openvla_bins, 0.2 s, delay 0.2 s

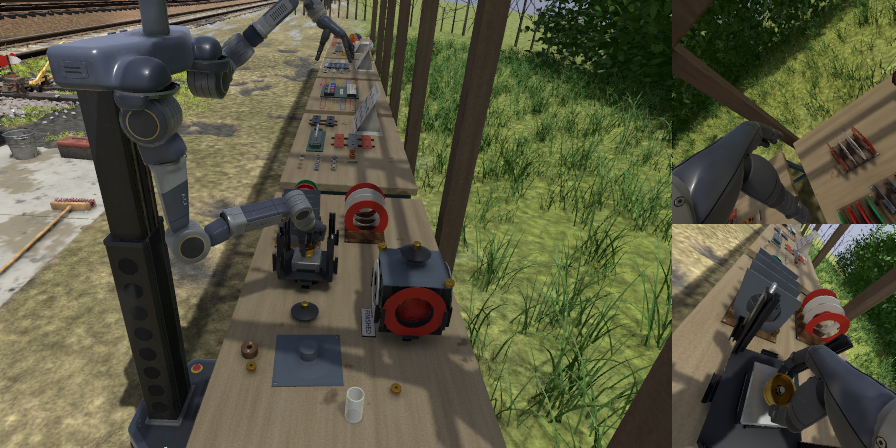R -92 78 1373, -5 87 48, 34 -44 83, 42, tips 15 19 124, 24 76 126, 6 76 125, -10 41 57, -22 41 51. L -7 -590 1525, -5 87 48, -100 -5 0, 96, tips 15 12 123, 21 -106 124, 4 -106 125, -13 -107 122, -28 -104 102. Base. Camera 841, 5 -87 -48

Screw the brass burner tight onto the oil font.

128 128 128 124 182 158 72 128 128 128 128 128 128 128 128 128 128 128 128 128 128 128 128 128 128 128 128 128 255 128 128 128 128 128 128 128 128 128 128 128 128 128 128 128 128 128 128
